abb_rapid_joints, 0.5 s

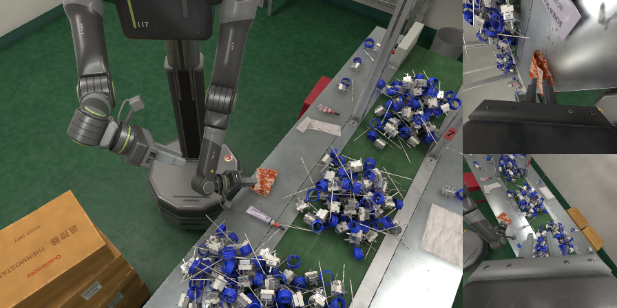R joints 61 -4 65 57 -99 94, 627 88 476, -6 79 -60, 83 38 41, 25. L joints 32 -8 18 -50 -97 40, 408 288 30, -35 82 -46, -3 -50 -87, 12. Torso joints 870. Camera 1117 220 1158, -60 -1 -80, -2 100 0
T_ROB_R: MoveAbsJ [61.0,-4.2,65.4,57.1,-99.2,93.9], vmax, fine, tool0;
T_ROB_R: g_MoveTo 25.5;
T_ROB_L: MoveAbsJ [31.7,-7.6,18.4,-50.5,-96.7,40.4], vmax, fine, tool0;
T_ROB_L: g_MoveTo 12.5;
Set_torso [869.8];

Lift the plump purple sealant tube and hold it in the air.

T_ROB_R: MoveAbsJ [61.0,-4.2,65.3,57.1,-99.2,93.9], vmax, fine, tool0;
T_ROB_L: MoveAbsJ [23.0,-10.2,45.6,-56.3,-103.9,31.4], vmax, fine, tool0;
T_ROB_L: g_MoveTo 46.5;
